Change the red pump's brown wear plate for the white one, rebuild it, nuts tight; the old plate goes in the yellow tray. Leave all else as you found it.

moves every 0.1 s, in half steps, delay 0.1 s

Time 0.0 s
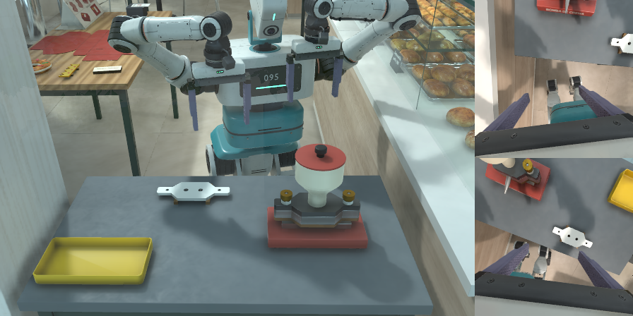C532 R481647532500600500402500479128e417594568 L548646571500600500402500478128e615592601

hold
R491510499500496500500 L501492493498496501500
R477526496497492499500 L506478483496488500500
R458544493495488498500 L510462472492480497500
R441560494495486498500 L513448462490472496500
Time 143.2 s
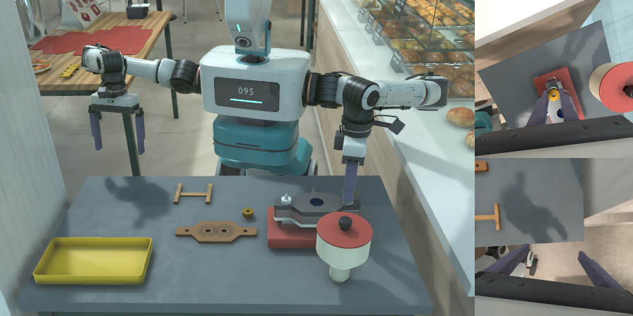C532 R402678554497599487403500523128e372631628 L559670481500600500457500410027e614623526

L505502496498604501500
L503502497498604501500
L503502497498602501500e502506499
L503504497498602501515
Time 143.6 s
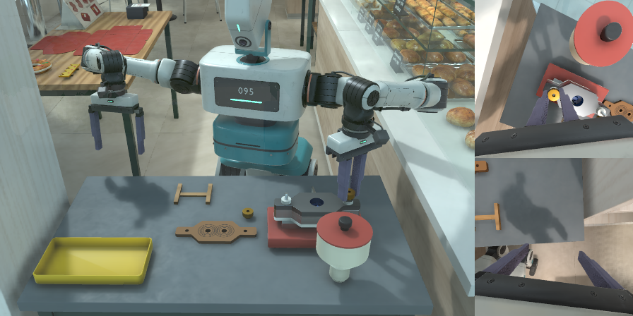C532 R402678554497599487403500523128e372631628 L559670481500600501406500466027e614625526

L503504497498604501500
L503504497498590501500e503504501
L501502497498514501500
L497498499498434501500
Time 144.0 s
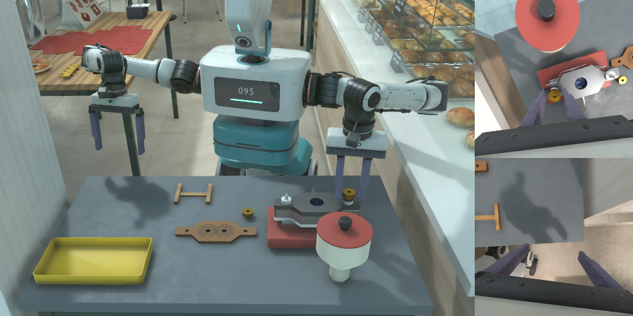C532 R402678554497599487403500523128e372631628 L559671480500600500402500521042e615626526

L500500500500396500500
L500500500500388500500e499490503
L500500500500388500500
L498498501500390500500
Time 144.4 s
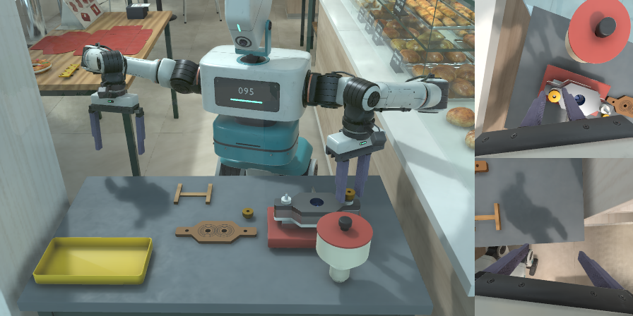C532 R402678554497599487403500523128e372631628 L559671480500600500414500448042e615625526

L498500501501390502500
L500500500501388502500e499490503
L500500500500388500500
L500500500500388500500
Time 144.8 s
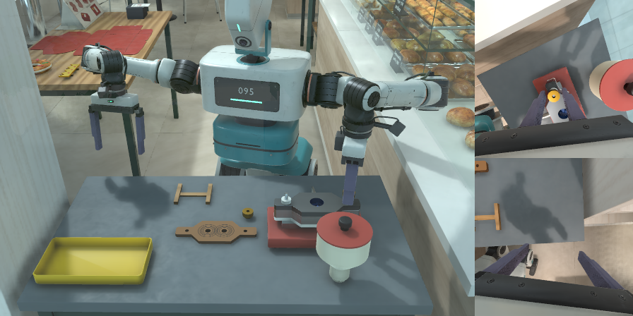C532 R402678554497599487403500523128e372631628 L559670480500600500481500402042e615624526

L500500500500388500500
L500500500500388500500e500490504
L500500500500390500500
L500500500500390500500
